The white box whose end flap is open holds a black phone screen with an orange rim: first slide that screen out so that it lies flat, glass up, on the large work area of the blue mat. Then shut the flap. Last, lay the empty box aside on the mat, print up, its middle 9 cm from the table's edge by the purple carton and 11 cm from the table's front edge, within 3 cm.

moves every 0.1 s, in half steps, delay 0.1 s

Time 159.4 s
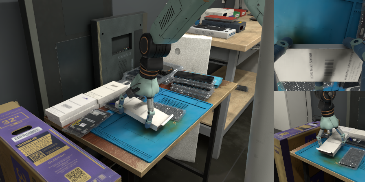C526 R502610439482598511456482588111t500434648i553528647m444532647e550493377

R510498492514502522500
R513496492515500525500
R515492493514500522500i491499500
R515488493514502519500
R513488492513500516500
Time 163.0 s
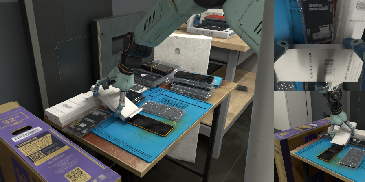C526 R477606456462589525464461585110t500435648i553527647m443531647e543503380

R512500416488504482500
R512512399485502480500
R514518395483502479500
R514520395483504476500
R513522400483504476500
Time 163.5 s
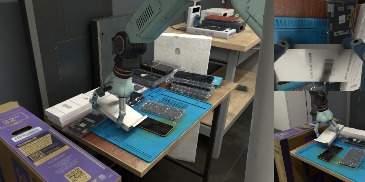C526 R481607432478596515461477589110t500435648i553527647m443531647e541493372

R511526413483502479500
R506534441484502481500
R503542471487502484500
R500540490492502487500
R499530497494502491500t500502500i494499500m508496501
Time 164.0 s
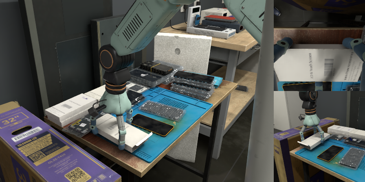C526 R484615413497600502460497592110t500435648i553527647m443531647e535494369

R500516500t500501500i498500500m503499500
Rt500499500i501501500m499501500
Rt500497500i503502500m497502500
Rt500495500i504503500m496502500
Rt500491499i513509499m491506500
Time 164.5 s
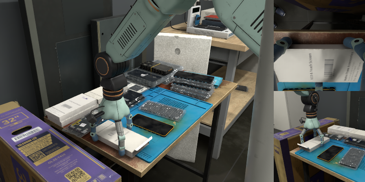C526 R484619412501600499461501592116t500432648i555528647m441533646e533498370

Rt500493499i510508500m495504500
Rt500496499
Ri501502500
hold
hold
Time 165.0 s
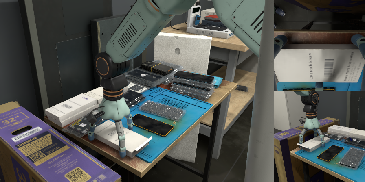C526 R484619413500600499461501592134t500425647i566537647m435537646e533498371

Rt500501500
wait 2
R500486500
R500472500500498500500
R503464499503490502500
R507462500507482505500
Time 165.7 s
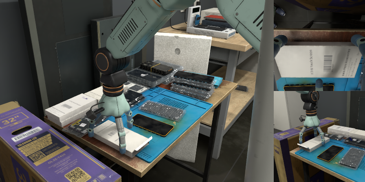C526 R484615413500600500460500592134t500425646i565537647m435537646e534496370

R511468502508474506500
R511480502510470507500
R511486502512468508500
R512486504510468510500
R512484504509468508500
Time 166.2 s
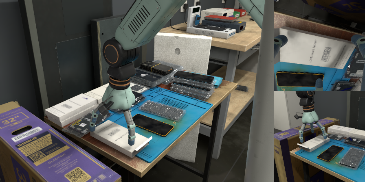C526 R486608413492599508437489577134t500425646i565537647m435537646e539488366

R511486502510470507500
R509488501510474507500
R509492501507480505500
R511502498503490502500
R512512494
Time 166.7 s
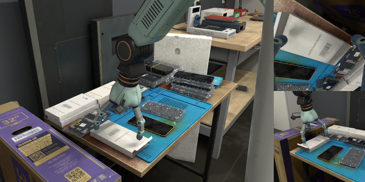C526 R489605414484598512422479559134t500425646i565537647m435537646e544483364

R512516489498500499500
R512516489496500495500
R511518491495500494500
R509522494494500491500
R505528496492500487500
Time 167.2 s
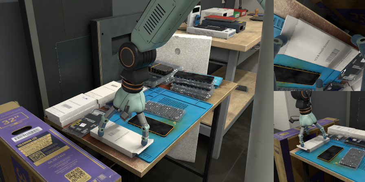C526 R492610411487599510421484559134t500425646i565537647m435537646e544484365

R501532498490500486500
R499534502489500488500
R498530503489500488500t500506500i495498500m506497500
R499518502t500512500i490495500m511494500
R501506498499500497500t500511500i490495500m511494500
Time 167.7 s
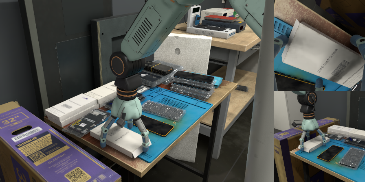C526 R493618411499600500420499560126t500429647i562535647m438535647e538492370

R503502495t500508500i491495500m510494500
R503500495t500504500i491495500m511494500
R504500498t500504500i490495500m510495500
R504500498t500506500i492495500m505498500
R504500498t500498500i497499500m504498500
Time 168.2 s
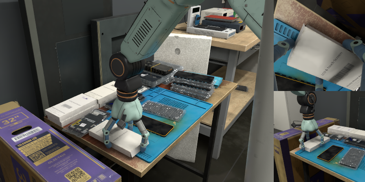C526 R494619410499600501420499560100t500440647i550529647m452528646e538492370

R504500498t500502501i490495500m511494500
Rt500508501i483492499m519490498
Rt500511501i482491499m519490498
Rt500509500i482492499
Rm518492498
Rm518493498
hold
R500498500
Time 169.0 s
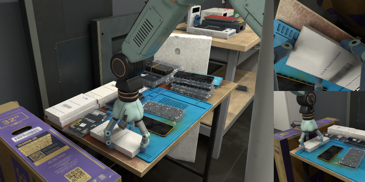C526 R494619410499600501420499560095t500442647i549526647m453525647e538492369

R500488500
R506478499
R523478501499500502500
R542484502496500502500
R542500502495500504500
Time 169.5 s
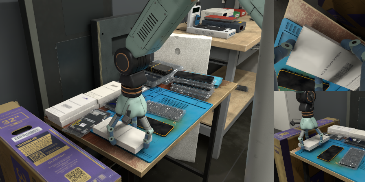C526 R498615410499600500420499560095t500442647i549526647m453525647e541489368

R535518502i482493498
R520524502
R506520499
R501512498
hold
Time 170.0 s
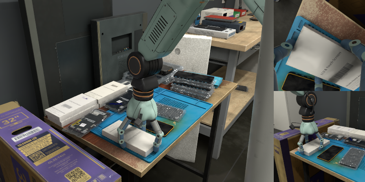C526 R504619410497600498420499560094t500442647i549526647m453525647e544489370

hold
Rt500506500i486495499m514495499
Rt500502500i495498500m505498500
Rt500499500i501500500m499501500
Rt500497500i503501500m497502500
Rt500495500i504502500m496502500
Rt500490500i509507500m489508500
Rt500490499i507506500m491507500
Rt500496499i504504500
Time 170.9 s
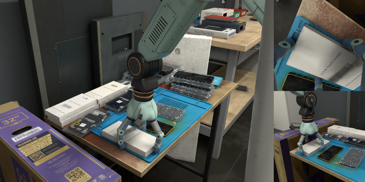C526 R504619410497600498420499560108t500436647i555529647m447528647e544489371

Ri500501500m499502500
Rt500502500
R500498500t500501500i501501500m499501500
R500486500i501501500
R500472500t500498500i502502500m498501500
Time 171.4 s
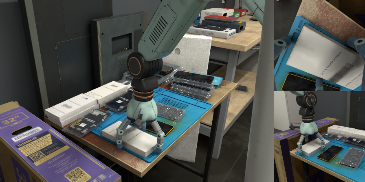C526 R504618410497600498420499560119t500432646i559533647m441534647e544489371

R501458498502500501500
R503446495502500504500t500495500i504502500m496502500
R508446488509500508500
R514452483516500511500t500495500i504502500m496503500
R518456478520500514500m497502500
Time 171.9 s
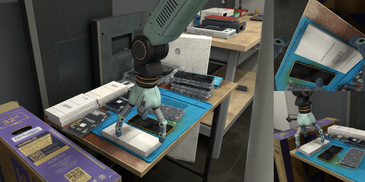C526 R505606409493600504420492560129t500427646i563536647m437536647e549481364

R516456477520498516500t500496500i504502500m496502500
R516456477520500516500
R516458480519500515500t500497500i503502500m498501500
R514466483515500513500m499501500
R511476488510500510500
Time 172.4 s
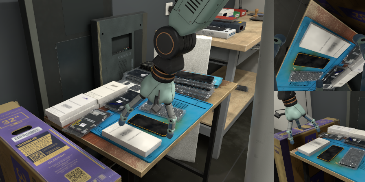C526 R509594403478595522423469556141t500421646i568539647m432539647e561468351

R505488493507500505500
R501496498
hold
hold
hold
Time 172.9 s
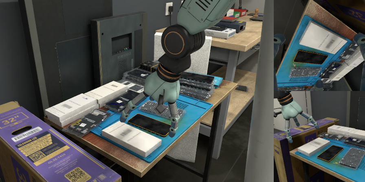C526 R510591402475593526424464554142t500421646i569540647m432540647e564465347

hold
hold
hold
hold
hold
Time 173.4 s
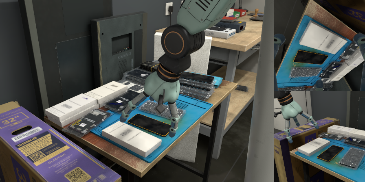C526 R510591402475593526424465555142t500421646i569540647m432540647e564465347

done
